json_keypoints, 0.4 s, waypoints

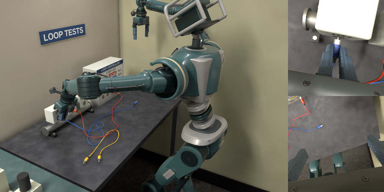R 513 -216 1223, 0 0 -100, 0 -100 0, 110. L 536 410 896, 40 5 -92, 13 -99 0, 12. Base. Camera -451 1036 1524, 54 -73 -42, -80 -60 2
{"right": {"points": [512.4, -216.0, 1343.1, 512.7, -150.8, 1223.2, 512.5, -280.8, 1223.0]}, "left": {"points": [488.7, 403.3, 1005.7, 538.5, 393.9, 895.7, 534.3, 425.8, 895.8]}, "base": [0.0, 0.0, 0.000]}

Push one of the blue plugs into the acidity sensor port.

{"right": {"points": [514.4, -215.5, 1342.2, 514.4, -150.3, 1222.3, 514.2, -280.3, 1222.2]}, "left": {"points": [504.6, 406.0, 1005.0, 559.5, 403.0, 897.9, 557.0, 423.2, 897.9]}, "base": [0.2, 0.0, -0.001]}
